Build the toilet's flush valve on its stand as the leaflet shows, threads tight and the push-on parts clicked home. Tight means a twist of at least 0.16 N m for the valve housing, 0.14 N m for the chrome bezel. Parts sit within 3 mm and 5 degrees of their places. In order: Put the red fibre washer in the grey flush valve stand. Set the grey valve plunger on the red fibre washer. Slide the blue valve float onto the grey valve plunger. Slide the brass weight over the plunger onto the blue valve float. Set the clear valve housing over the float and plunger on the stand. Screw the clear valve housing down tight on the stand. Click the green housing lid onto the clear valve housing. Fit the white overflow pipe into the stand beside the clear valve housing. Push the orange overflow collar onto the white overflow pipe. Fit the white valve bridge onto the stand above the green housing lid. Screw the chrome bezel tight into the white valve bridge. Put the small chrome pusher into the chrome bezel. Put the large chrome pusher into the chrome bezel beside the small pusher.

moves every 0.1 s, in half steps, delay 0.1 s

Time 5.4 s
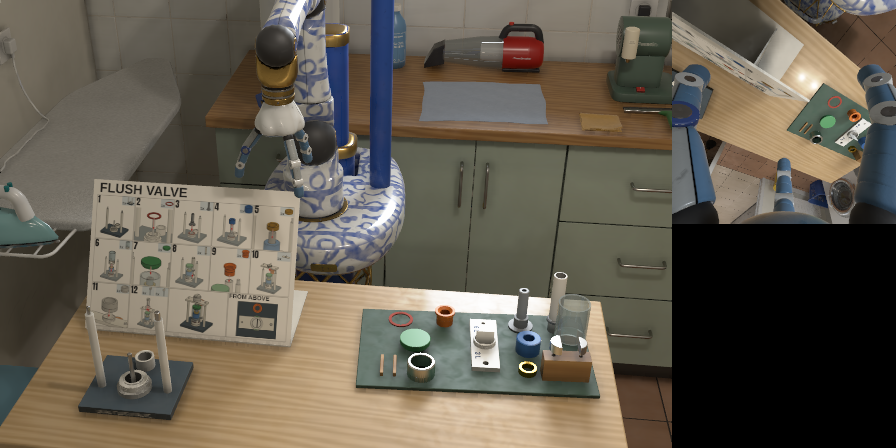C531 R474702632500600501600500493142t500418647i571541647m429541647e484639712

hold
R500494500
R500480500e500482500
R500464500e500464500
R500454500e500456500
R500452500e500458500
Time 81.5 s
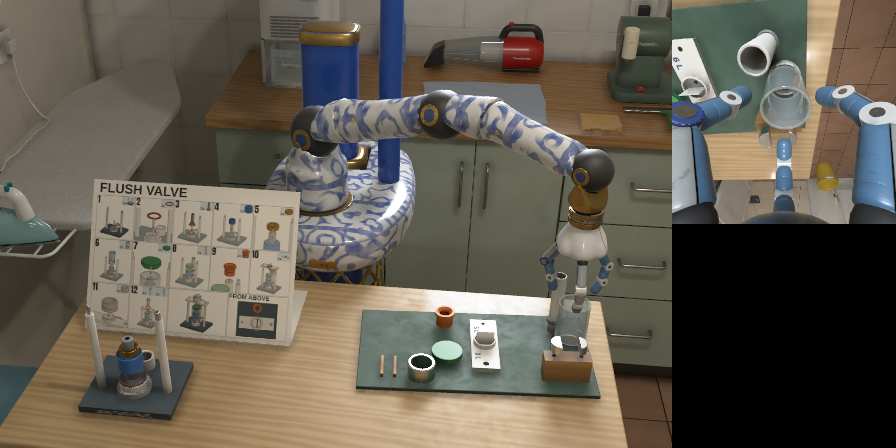C531 R609745592500600500578500437070t500457646i537521647m463522646e552679649

hold
hold
R499512496
R501522494
R501526494
R500522498
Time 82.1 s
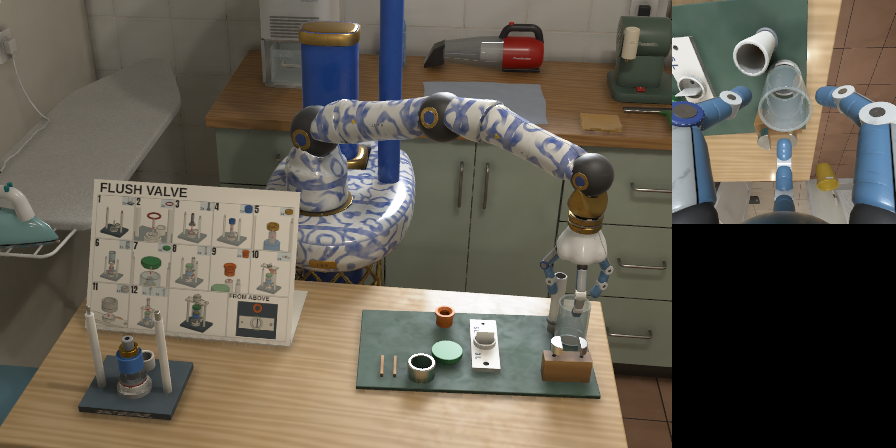C531 R609747591500600500578500437070t500457646i537521647m463522646e552681648

R498512500
R500504500
R500500500
hold
Rt500502500i498499500m502499500
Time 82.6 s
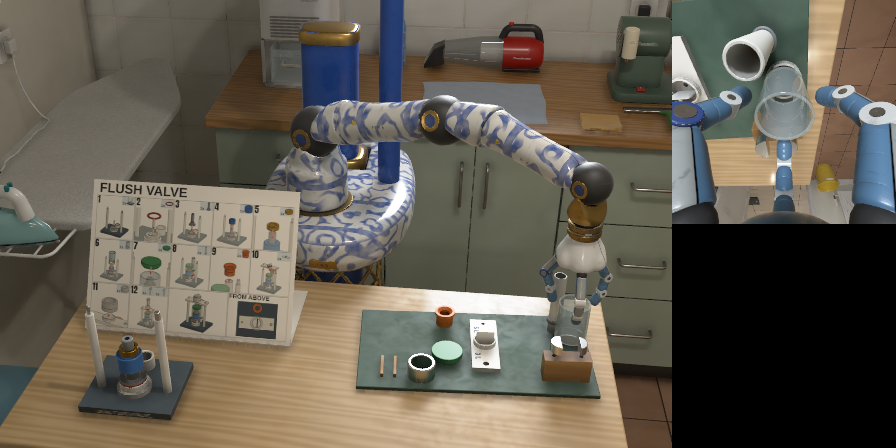C531 R609750591500600500578500437070t500457646i537521647m463522646e552682648

R500500500t500505500i496497500m504497500
hold
R500502500t500505500i496497500m504498500
Rt500505500i496498500m504498500
Rt500505500i495498500m504498500
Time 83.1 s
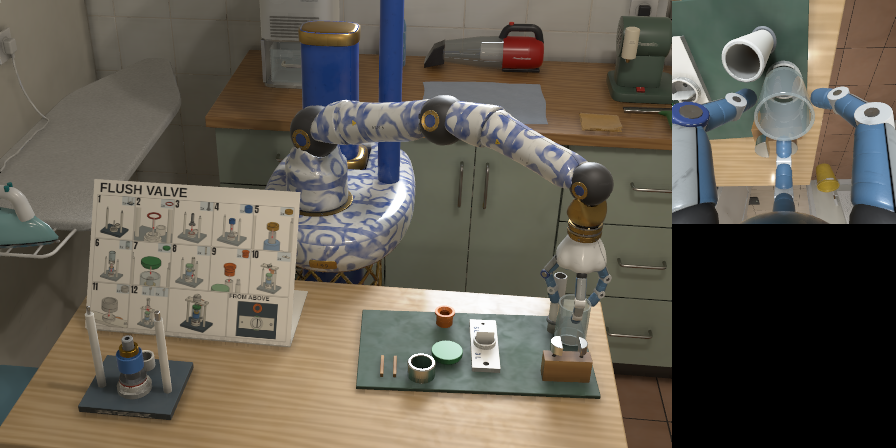C531 R609750591500600500578500437060t500463646i533518647m467519646e552682648

R500498500t500505500i495498500m504498500
Rt500501500i498499500m501499500
R500494500t500513496i483490494m517490494
R498480500t500526489i468481483m532481484
R490464500t500534483i459476473m541477474
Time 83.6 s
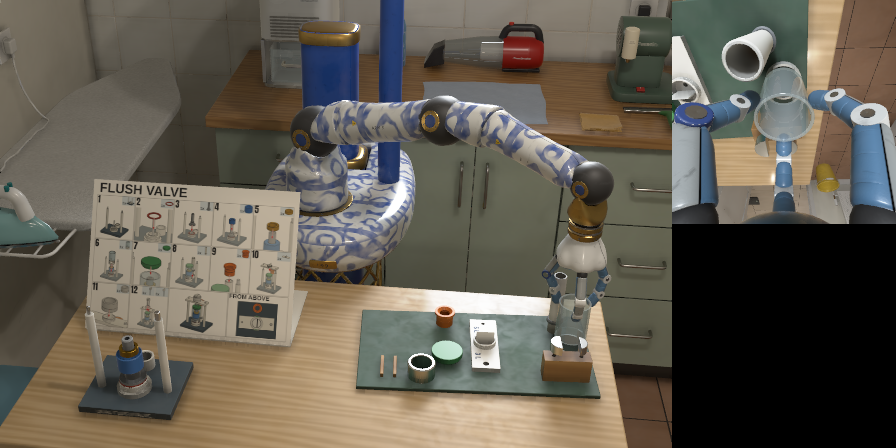C531 R610750591500600500578500437053t500466646i530518647m470517646e552682648

R462456495i460476474m539478475
R431456489t500532484
R408462487t500532485
R397470485
R395472485500500502500
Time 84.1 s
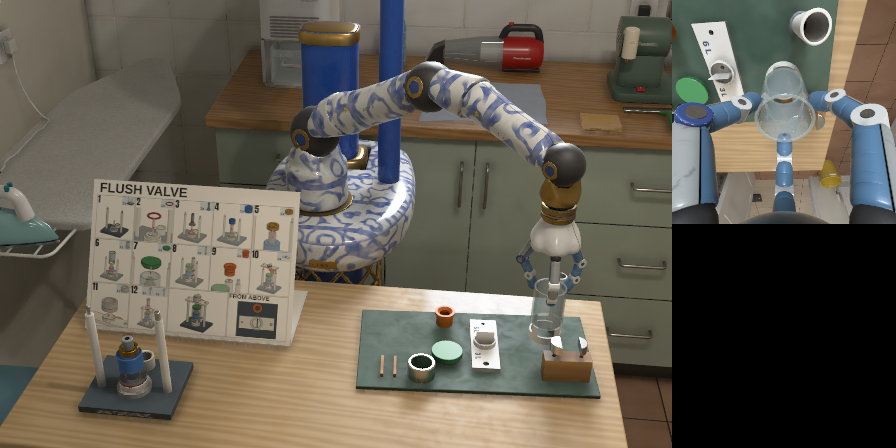C531 R594739589501600500578499437051t500468645i529518646m471518646e545666651

R393472485
R393472483
R393474483e455458510
R393474485
R395474485
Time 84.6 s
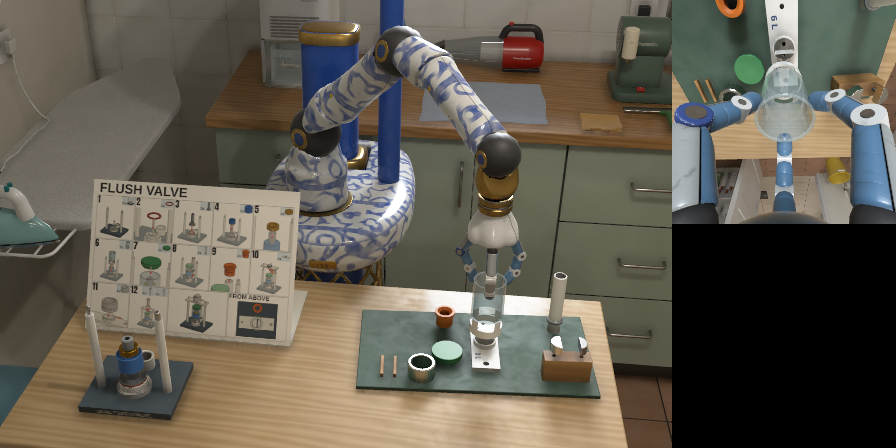C531 R565733585501600500578499438051t500468645i529518646m471518646e531650655

R393474485
R393474485
R395472485t500531485i461474473
R395472485
R395474485
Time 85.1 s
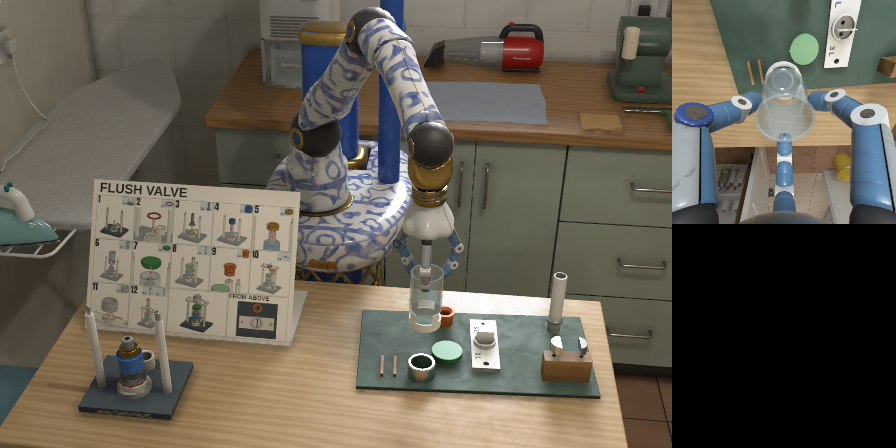C531 R537726581501600500578499438051t500467645i529518646m471518646e517641656

R395476485500500502500
R393474485e471490499
R393474485
R395474485
R395474485
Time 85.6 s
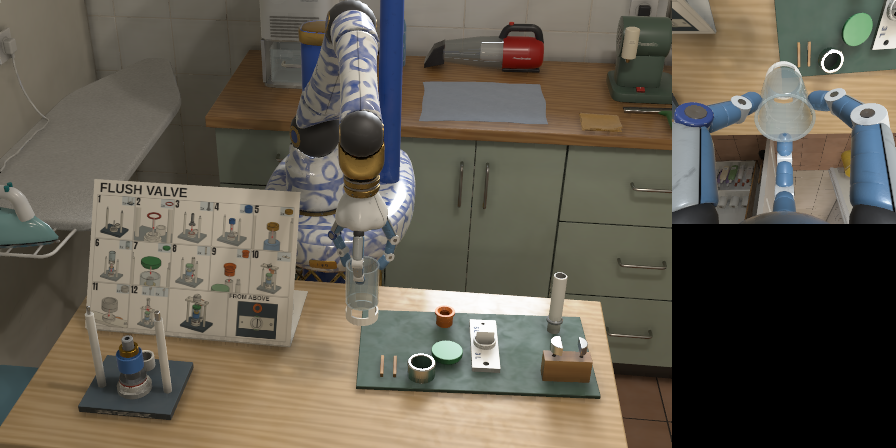C531 R508719577501600500578500438051t500467645i530517646m471518646e507637656

R395474485
R396476487500500502500
R394476487
R396474487
R396474487
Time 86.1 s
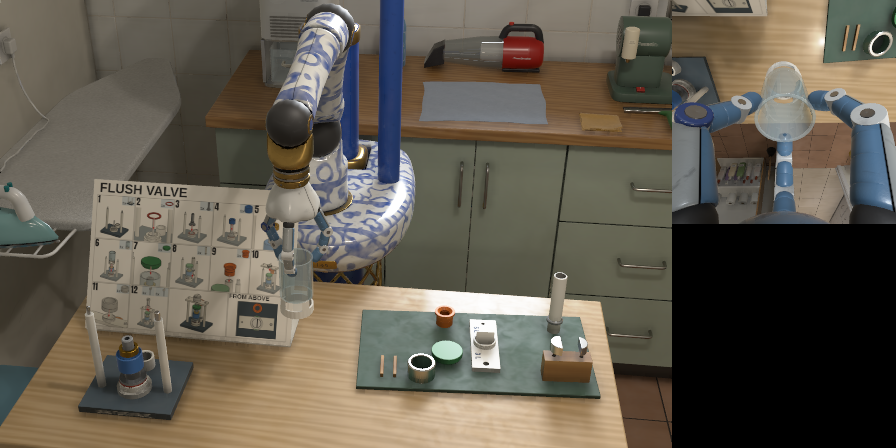C531 R480712573501600500578500438051t500467645i530517646m471518646e497638652

R395474485
R395476485
R396476487e461528465
R396476487498498502500
R398476487
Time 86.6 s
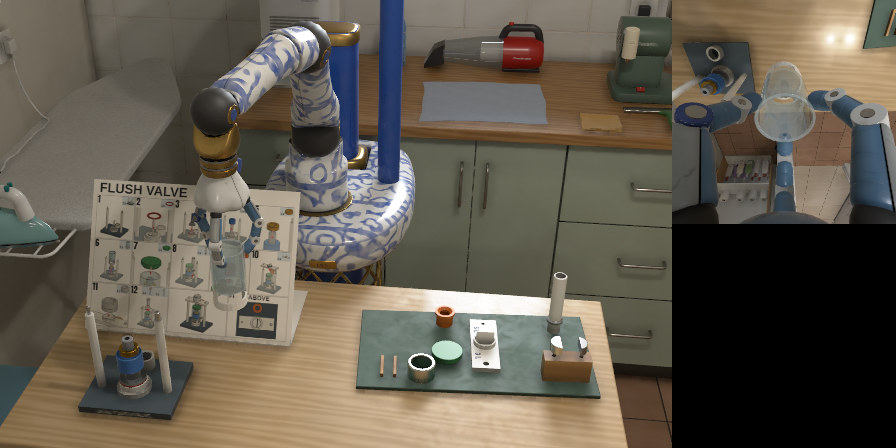C531 R451705569501600500578500438051t500467645i530517646m471518646e486643644

R396476487
R395476485
R398482487498500502500
R402494490496500503500
R413518494494500503500
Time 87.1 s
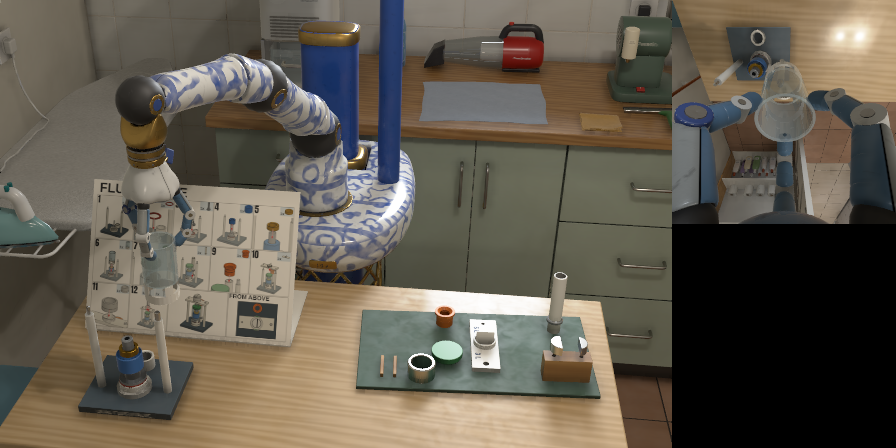C531 R423699566500600499579500438051t500467645i530517646m471518646e466657634

R428544495494500503500
R450562493498500502500
R470572489502500500500
R486564490504500497500
R495544493
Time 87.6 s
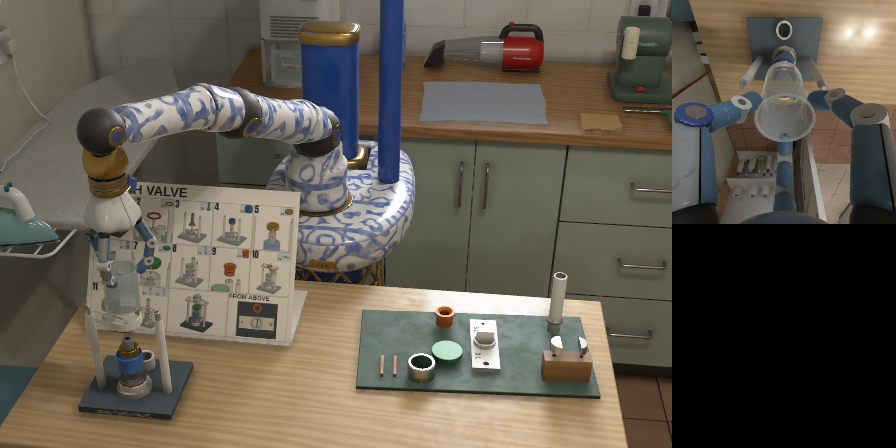C531 R408714564499600498579500438051t500467645i530517646m471518646e454670631

R500522498502500500500
hold
hold
hold
R498512500500500498500
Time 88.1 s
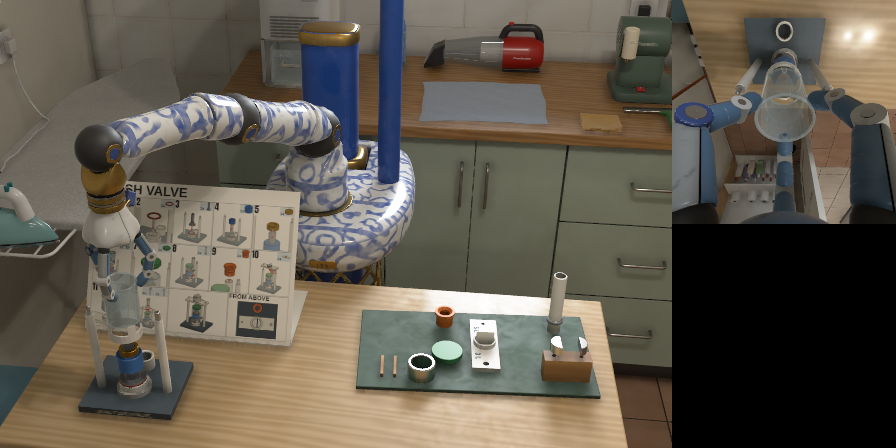C531 R408718564500600500579500438051t500467645i530517646m471518646e453672629

R496528499501500496500
R498546498
R498556498500500498500
R500560500
R498560500
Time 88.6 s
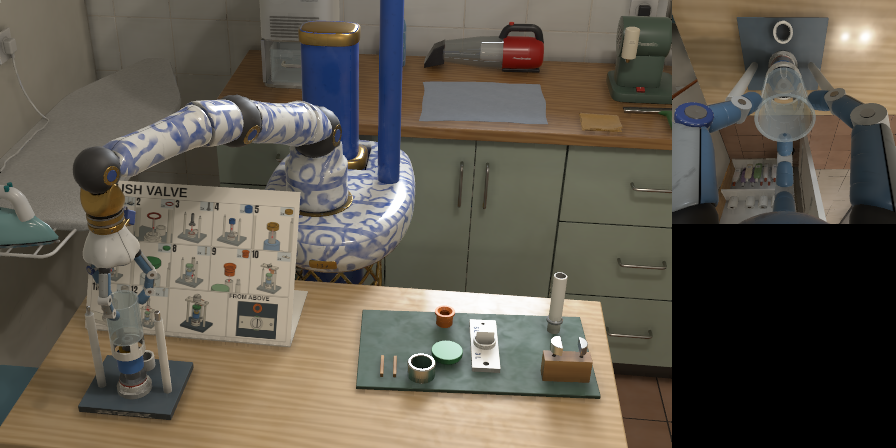C531 R408729563502600500579498438051t500467645i530517646m471518646e454673629

R498548500
R500532500
R502516500
hold
hold
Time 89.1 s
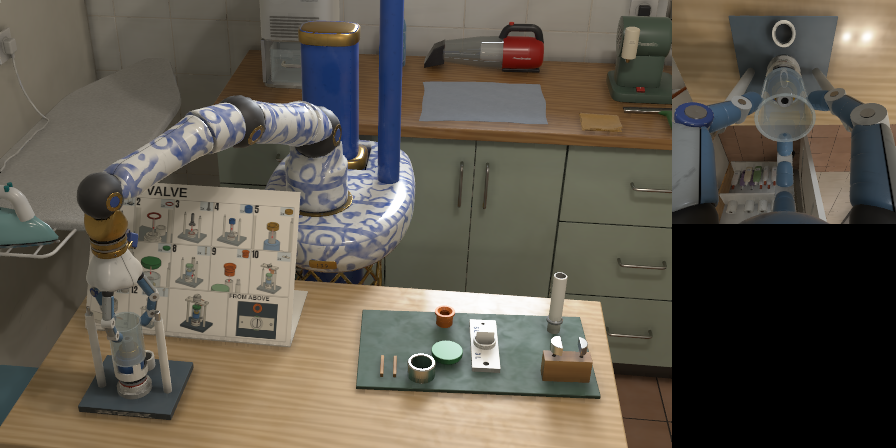C531 R408739563502600500579498438051t500467645i530517646m471518645e456673628

hold
R500510502e507502495
R501520504t500531486m537476476
R500522502
R498516500
R500514500
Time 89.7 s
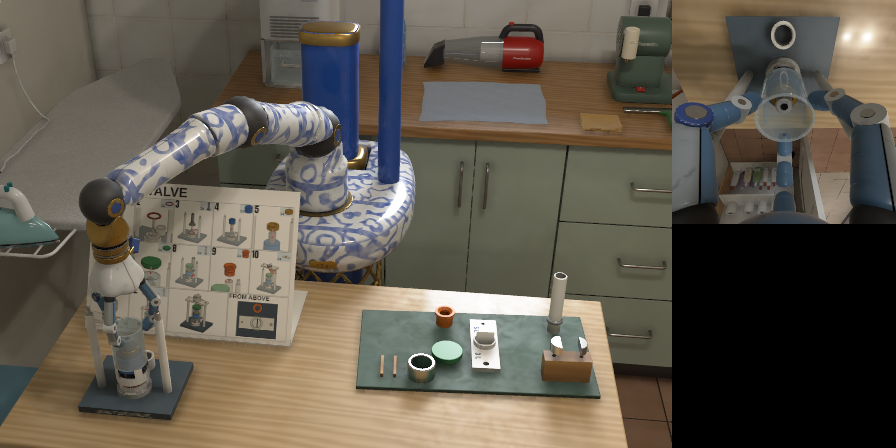C531 R408742564502600500579498438051t500467646i530517646m471517646e457673627

R500510500
R500506502
hold
hold
R500502500t500524490i469480482m530482484
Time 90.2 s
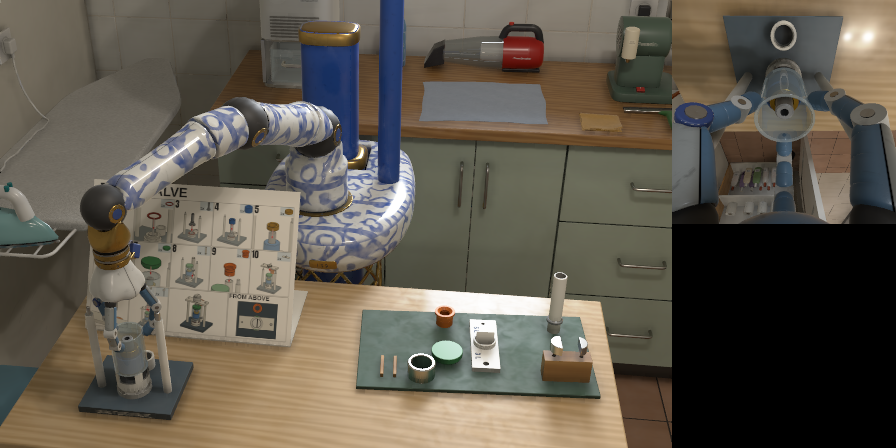C531 R408744564502600500579498439051t500467646i529517646m471517646e457673627

R500504500t500509498i488492497m511493497
Rt500499500i500500501m500500501
R500502502t500499500i501501500m499501500
R500492502t500499500i501501500m499501500
R500480500t500498500i501501500m499501500
R500472500t500496500i504502500m497501500
R500472502t500501501i498498500m499500501
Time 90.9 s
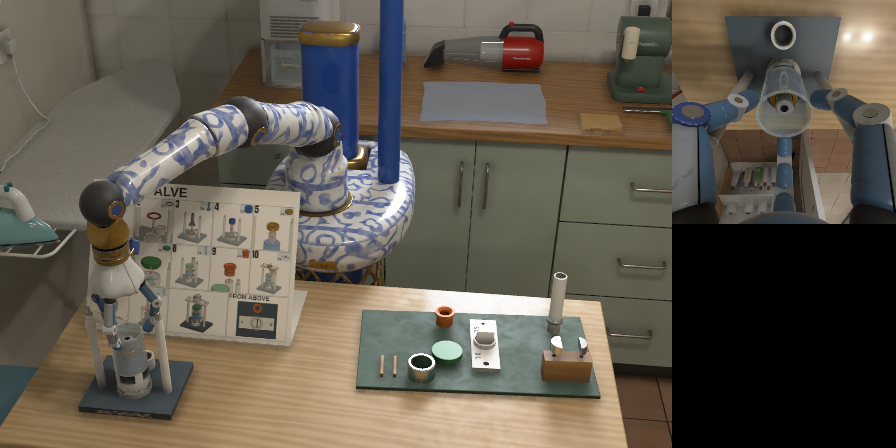C531 R408742564502600500579498439058t500463646i532519647m468519646e457673627

R500482502t500509501i492495500
Rt500511500i490493500
Rt500513500i489494500
Rt500513500i489494500
Rt500507500i494497499m502498499
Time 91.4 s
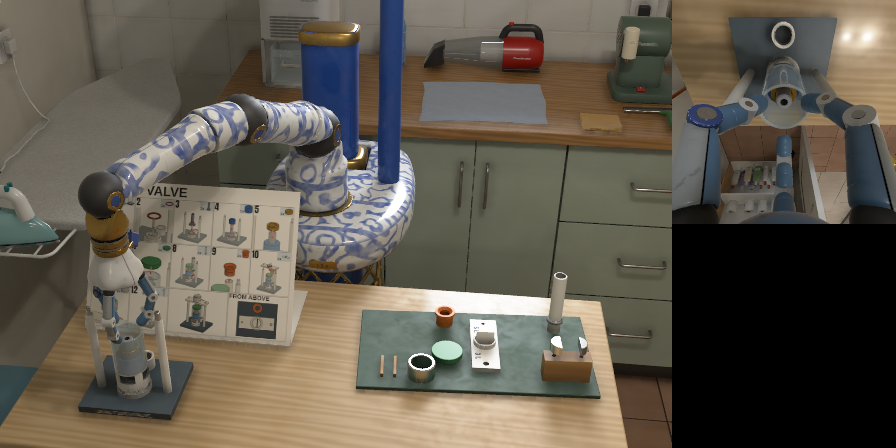C531 R408739564502600500579498438043t500476647i522513647m467519647e457672628

Rt500512495i483490492m521488493
Rt500502500i498498500m503498500
Rt500502501i499499502m503499501
Rm502499502
Ri500500501m509495501
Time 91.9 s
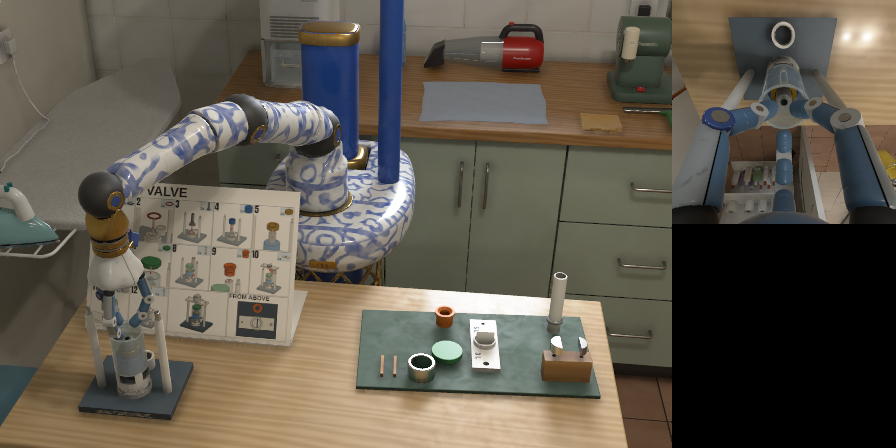C531 R408739564502600500579498438024t500484646i513507646m475514646e457672628

Rm510494500
Rt500509496i488493494m510494495
Rt500518490i477487485m520489487
R500498500500498500500t500497501i502501501m501499501
R500498500500482500500m496502505
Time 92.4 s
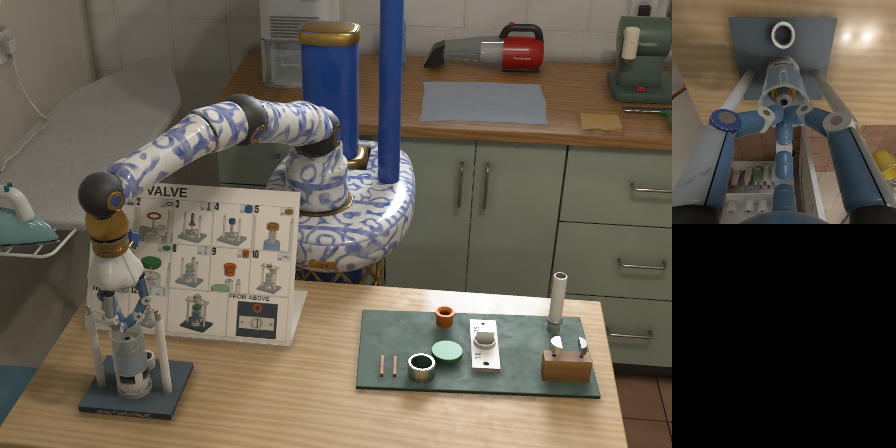C531 R408739564502600500579498439000t500493643i504503642m492505641e457672628

R500500500500460500500
R500500500500434500500
R500500500498416500500
R500500500498410500500i501501500
R498498500498408500500
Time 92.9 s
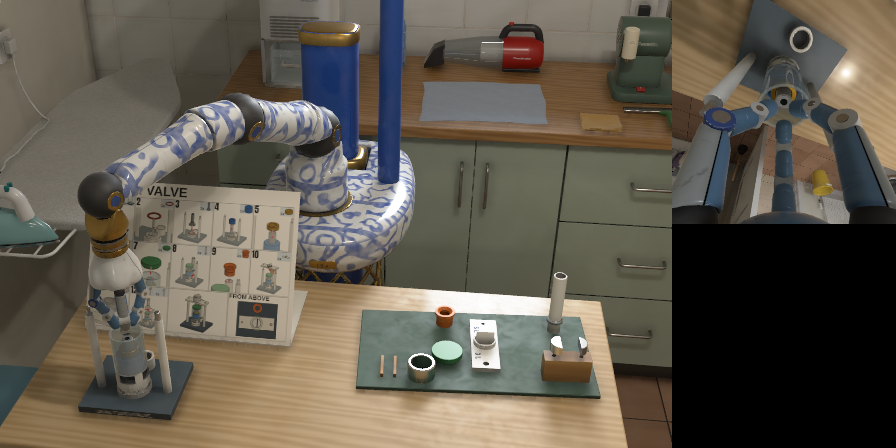C531 R408739564502600500599498488014t500484647i513507647m487507647e455672629

R500498500498408500500
R500500500498410500500
R500500500498426500500
R500502500500448500500
R500508500500472500500e506502499
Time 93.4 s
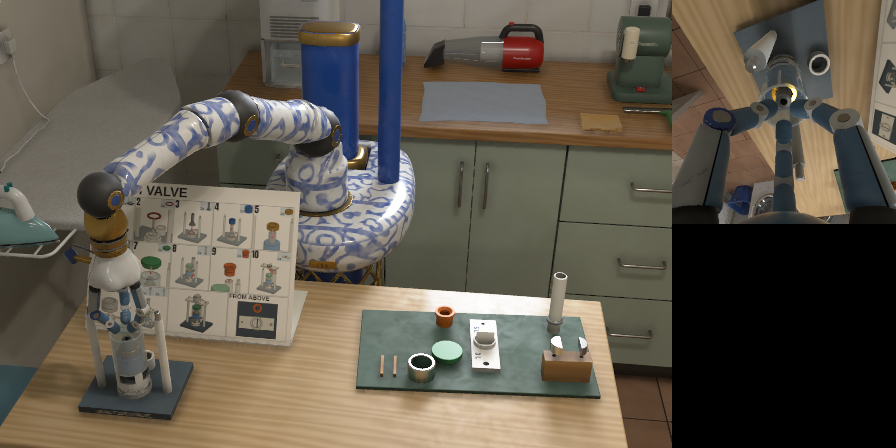C531 R408739564503600500579498561015t500484647i513508646m487507647e453671630

R500516500
R502520500
R500518500
R500510500498500502500
hold
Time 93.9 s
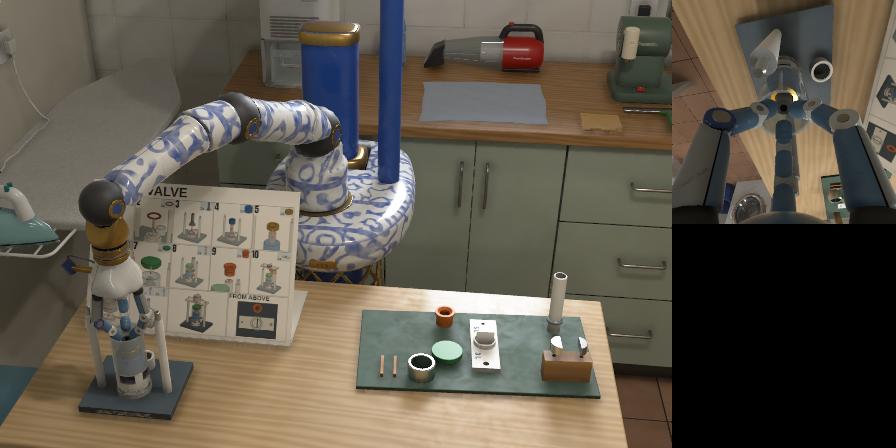C531 R408742564503600500574498567014t500484647i512507646m487507647e453672630

hold
Ri503501502
R500504500500504500500i503502502m499501500
R500504500500522500500i504502502m499502500
R500504500500544498500m499502501
R500504500502570498500i504503502
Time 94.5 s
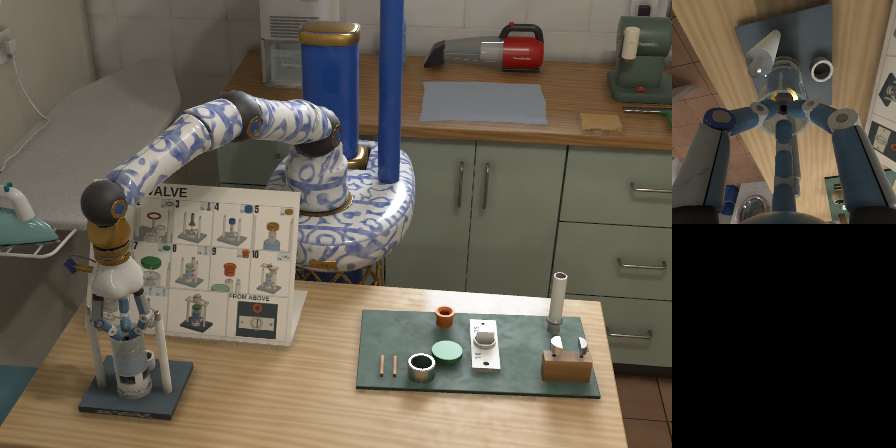C531 R408743564502600500578499562013t500484647i512506646m487507646e454671630

R500504500502592500500i504504502
R502504500502602500500m498500501
R502504500500602498500i504505503
R502504500500602498500
R502504500502602500500i505505503
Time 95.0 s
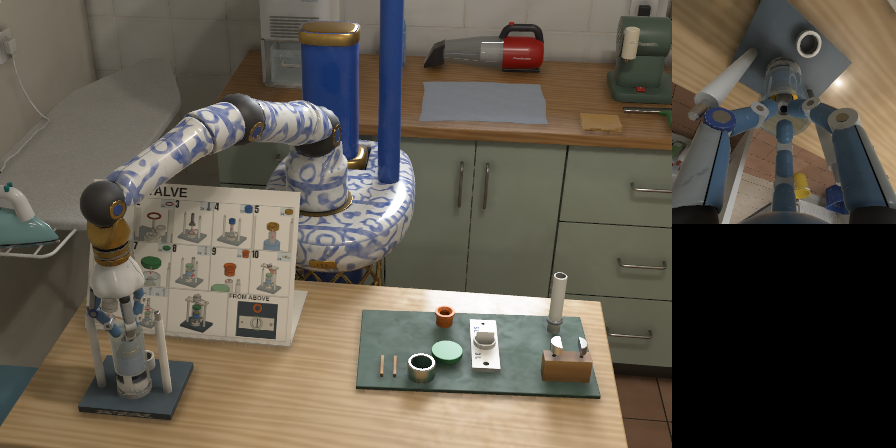C531 R408743564502600500599498487014t500484647i512506646m488508647e456672628

R502504500502602500500i505505502e516508489
R502504500502604500500i505505502
R502504500502602500500i505505502m497500500
R502504498502602498500
R502504498500604498500i506505502
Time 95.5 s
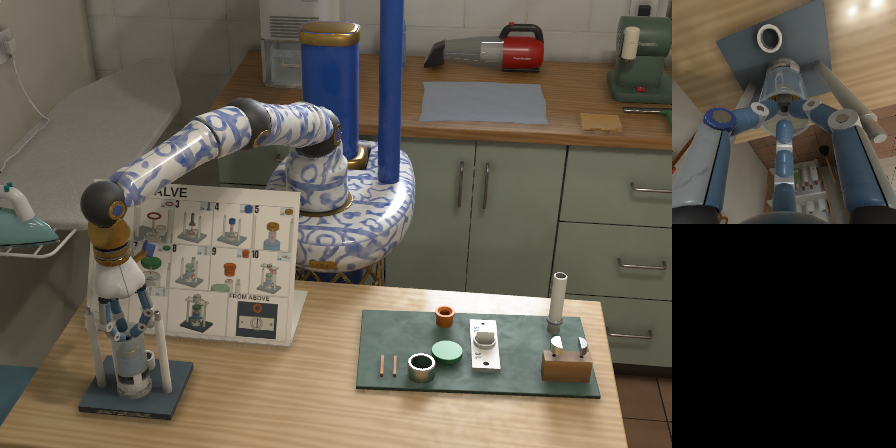C531 R408743564502600500547499412014t500485647i512507646m487508647e459673626

R502504500502604500500
R504504499502602500500i506505502
R502504498502602500500
R502504498502602498500m496501502e510514490
R502504498502602498500
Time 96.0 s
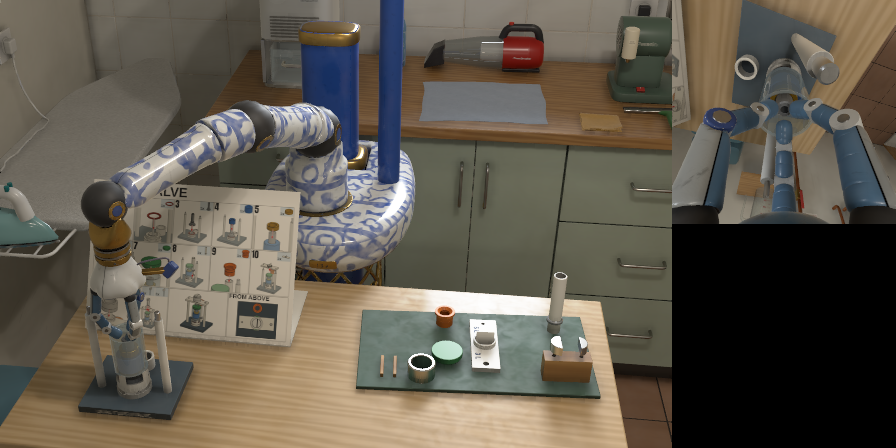C531 R408743564502600500456501410014t500485646i512508646m487508646e460674625

R502504498502602500500i507504503
R502504500502602500500
R502504500500602500500
R500506500500604500500
R500506500502604498500
